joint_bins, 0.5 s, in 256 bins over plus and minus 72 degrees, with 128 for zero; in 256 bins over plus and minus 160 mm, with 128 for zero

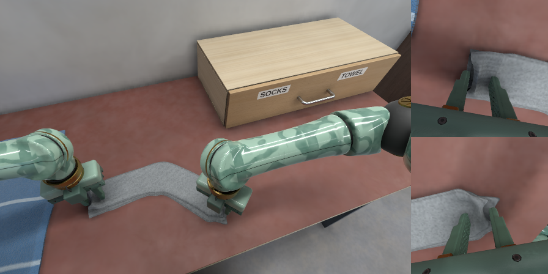R joints 82 19 -104 117 97 -97 161, 335 -39 22, 0 -1 -100, -51 -86 1, 30. L joints 71 68 -91 127 91 -90 113, 354 292 23, 1 1 -100, 42 -91 -1, 30. Torso joints 305. Base. Head 0 52. Camera 155 0 533, 62 0 -79, 0 -100 0

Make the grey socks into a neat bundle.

137 130 130 136 138 125 133 69 135 133 131 134 140 120 130 69 128 128 128 128 128 128
